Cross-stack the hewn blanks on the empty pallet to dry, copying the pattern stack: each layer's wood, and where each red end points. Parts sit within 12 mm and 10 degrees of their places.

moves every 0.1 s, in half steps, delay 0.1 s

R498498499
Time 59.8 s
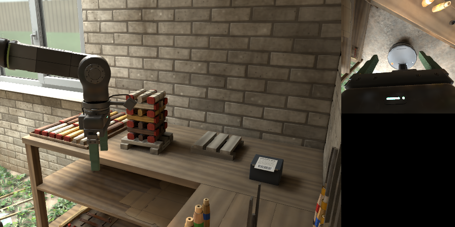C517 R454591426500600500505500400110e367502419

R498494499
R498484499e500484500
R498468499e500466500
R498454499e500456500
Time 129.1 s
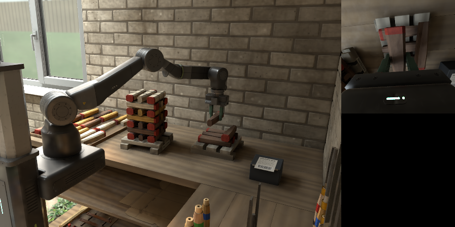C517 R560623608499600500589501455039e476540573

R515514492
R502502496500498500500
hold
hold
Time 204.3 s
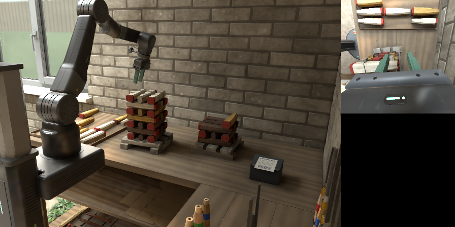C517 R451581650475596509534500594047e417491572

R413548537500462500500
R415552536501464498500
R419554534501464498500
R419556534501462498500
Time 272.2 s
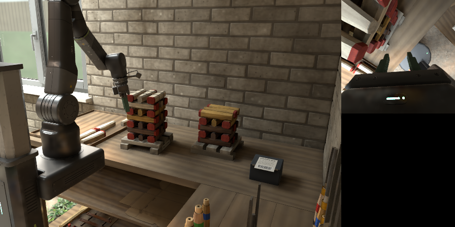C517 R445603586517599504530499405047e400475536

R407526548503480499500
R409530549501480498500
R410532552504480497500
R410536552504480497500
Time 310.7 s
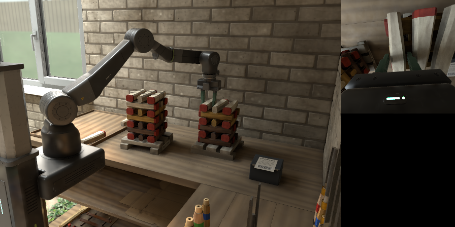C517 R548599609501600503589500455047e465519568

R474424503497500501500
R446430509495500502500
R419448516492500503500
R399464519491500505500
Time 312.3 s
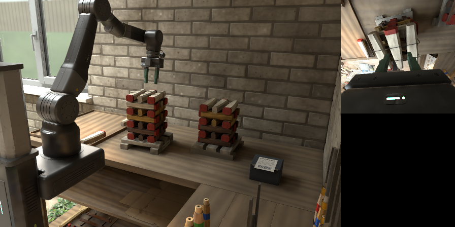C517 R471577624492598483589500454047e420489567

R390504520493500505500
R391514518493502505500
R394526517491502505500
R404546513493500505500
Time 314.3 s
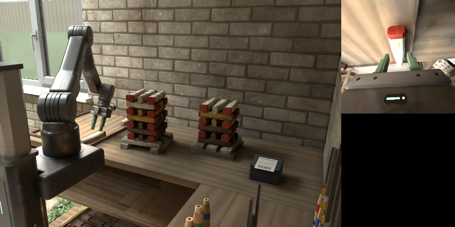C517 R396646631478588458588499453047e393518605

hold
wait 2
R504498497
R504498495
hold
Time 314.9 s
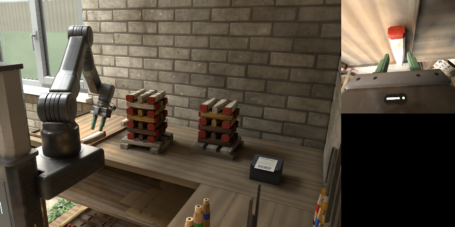C517 R397646631478588458588500453047e393518605

hold
hold
R498514490
R495530484
R490538479
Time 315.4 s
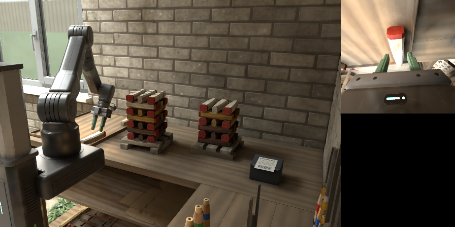C517 R397647631478588458588500453047e393518606

R491538478
R493528483
R496516489
hold
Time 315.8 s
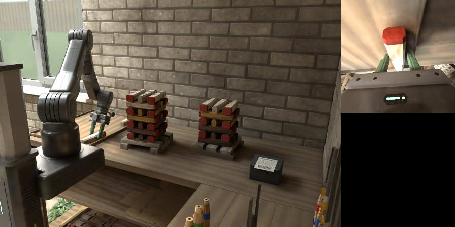C517 R395655627478588458588500453047e392522608

hold
R501498498499500502479
hold
R501500498500500500500
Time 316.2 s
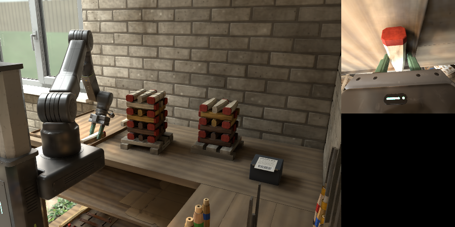C517 R395656626477588458588500453047e392523609

hold
R499498497
hold
hold
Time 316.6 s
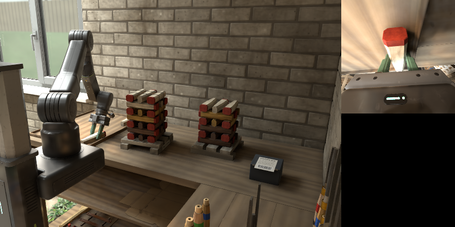C517 R394656626477588457588500453039e392523609

hold
R501478498
R501454498
R504426497500496500500
R510406498500492500500
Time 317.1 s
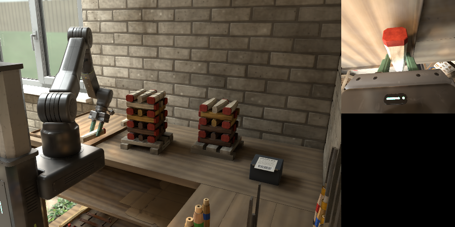C517 R394650626478588457588500453039e392520606

R523398498500484500500
R535398497500478500500
R542400496500476500500
R548402497500478500500
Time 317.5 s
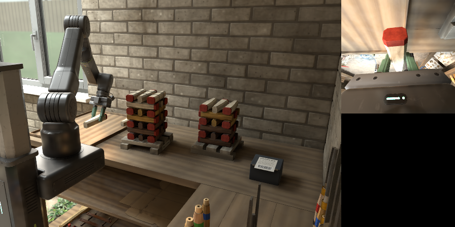C517 R400628626483588455594500465039e393507596

R553404497500478500500
R555406498498476499500
R557408497498476499500
R557408497500476500500
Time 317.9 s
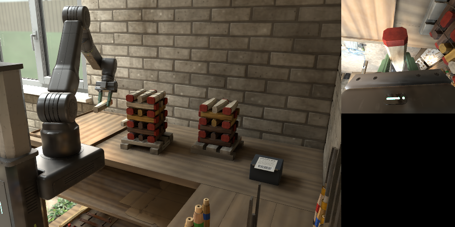C517 R412607626492588453598500482039e396497586

R560410496500476500500
R564412496500476500500
R571418497498478499500
R578424496498478499500
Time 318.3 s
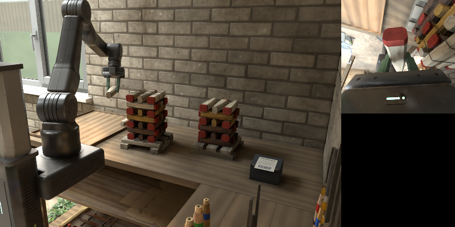C517 R425587626500588452600500500039e399492578

R588440494500476500500
R596456491500476500500
R603474490500476500500
R606488492501476498500
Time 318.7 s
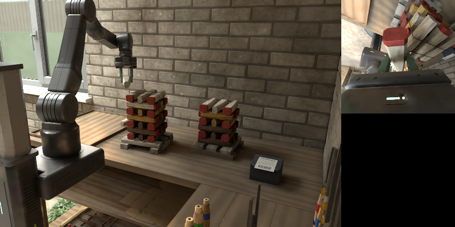C517 R448575625509588453598501520039e407490575

R609496491499476497500
R609500491499476497500
R607502490500478500500
R607504490500476500500
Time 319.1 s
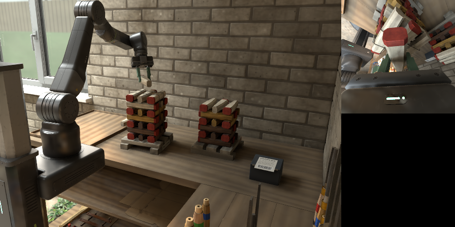C517 R469575624517588455594500535039e413492576

R609506491501476498500
R608508493501476498500
R608508493501476498500
R606510492501476498500
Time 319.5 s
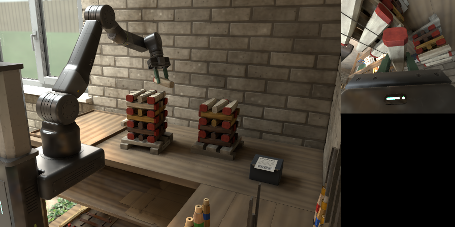C517 R493576622524588458586501551039e424497577

R606510492501476498500
R606512494501476498500
R606514494500476500500
R606516494500476500500
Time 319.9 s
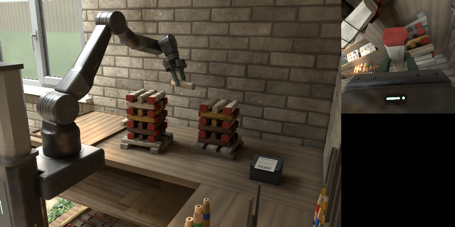C517 R517579621531588463576501566039e435503579

R606518494501476498500
R606518494503476499500
R606518494503476499500
R605518496501476498500
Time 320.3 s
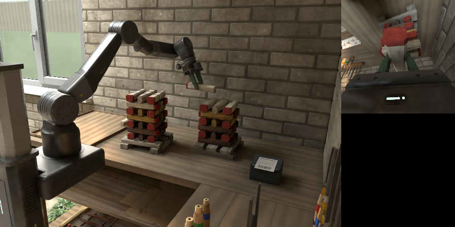C517 R541582619537588470563501578039e447512580

R602518497501476498500
R596516496501478498500
R575514497501482498500
R550510498501486498500
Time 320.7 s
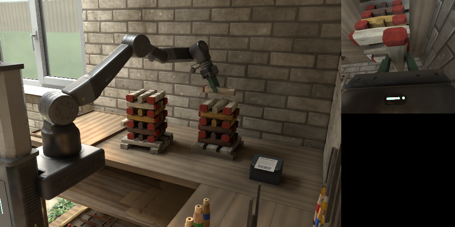C517 R563586618541588476549501587039e460526581

R524504501
R504498500
hold
hold
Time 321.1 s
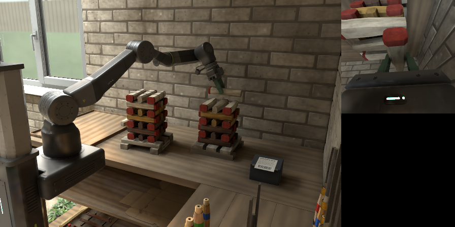C517 R568587618543588478545500590039e465533582

hold
hold
R495498502
R493498501
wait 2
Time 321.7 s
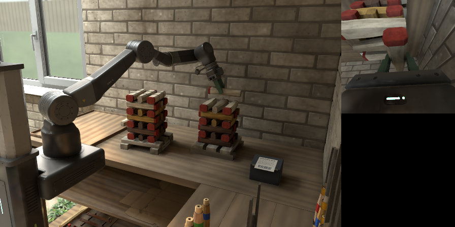C517 R567588618543588478545500589039e465532582

hold
R496516500
R496534500
R497532501
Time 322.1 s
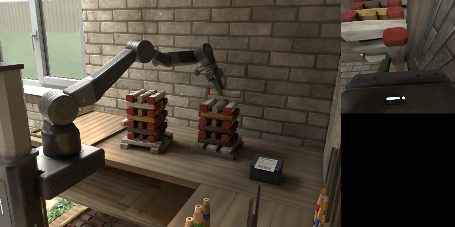C517 R567590618543588478545500589039e465532582

R496518498500500500510
R496506498500500500508
hold
hold
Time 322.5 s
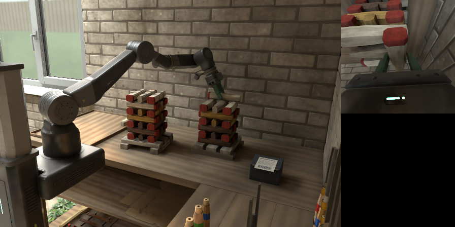C517 R567594618543588478545500589049e465533582

hold
hold
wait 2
R496476498
R496454500
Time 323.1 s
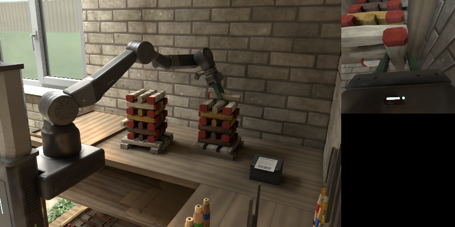C517 R567594618543588478545501589047e465533582

R488438501502504501500
R474438503505510504500
R448454515505518509500
R422476526505526512500
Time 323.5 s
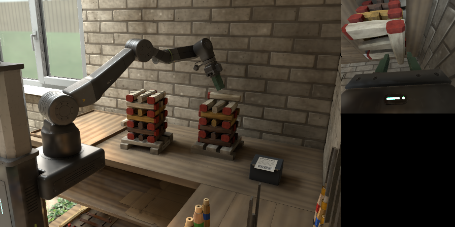C517 R562581620538590477551500586047e463531582

R408500542507528512500
R404514551510528512500
R406530556510528512500
R410536556510528512500
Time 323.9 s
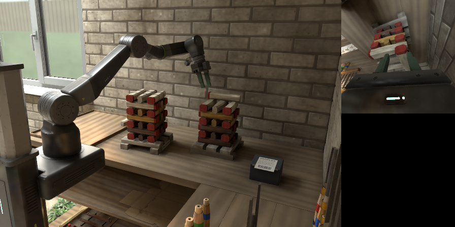C517 R544583629527594477566500575047e457527586

R414540558511528510500
R414542558513528511500
R414544558513528511500
R415544559513528509500
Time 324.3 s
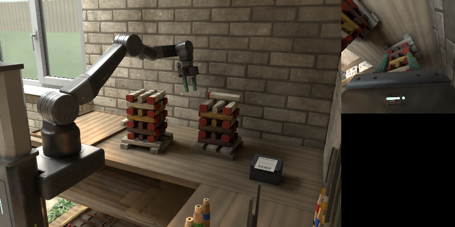C517 R523594644513597481583500556047e448526592

R417544560514528507500
R417544560514528507500
R417544560514528507500
R417544560514526507500
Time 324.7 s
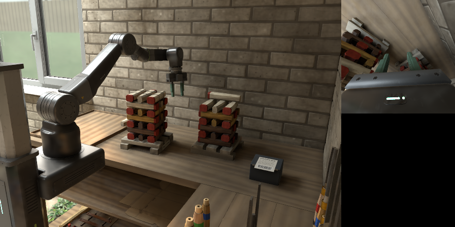C517 R505604657505599489593500537047e441526596

R420544559513526504500
R420546559514528503500
R418546558516528503500
R416544557516528503500
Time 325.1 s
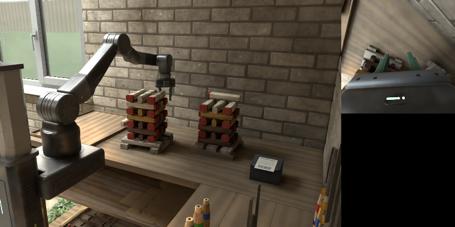C517 R490613669501600498598499520047e436526600

R417544555515528501500
R418546553515528501500
R417546551515528501500
R418544549516526499500
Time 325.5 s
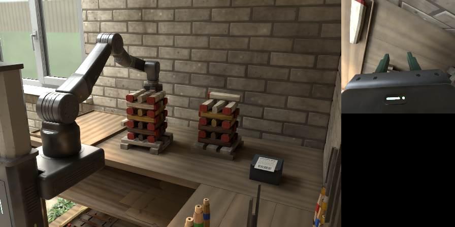C517 R472624681501600509600499498047e427526604

R418544549516526499500
R418544549516528499500
R418546549517528497500
R417546546515528496500
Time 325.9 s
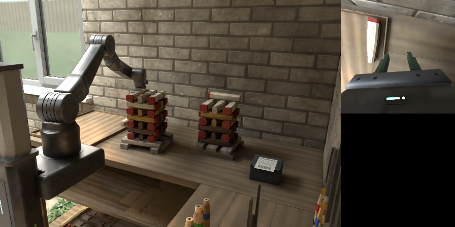C517 R451635694506598521597500475047e414529610

R420544545513528495500
R425540543514526494500
R441532533513522495500
R460520523510516498500
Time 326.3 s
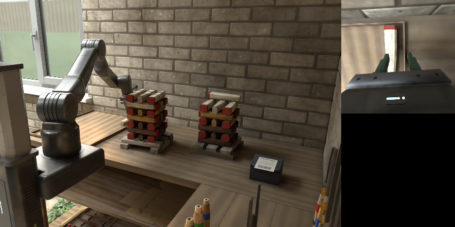C517 R436644702514595528591499458047e405534614

R481510511505508498500
hold
hold
hold
